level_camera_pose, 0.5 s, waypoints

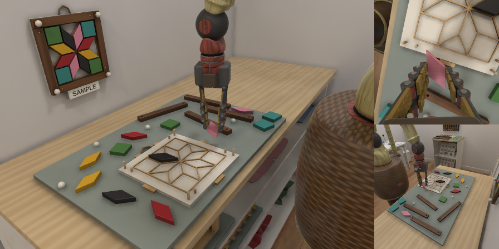R 62 381 733, 2 100 0, -96 1 27, 32. Base. Camera 477, -2 46 89, 100 4 0
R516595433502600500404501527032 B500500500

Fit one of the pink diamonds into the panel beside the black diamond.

R487597422501600500401501489001
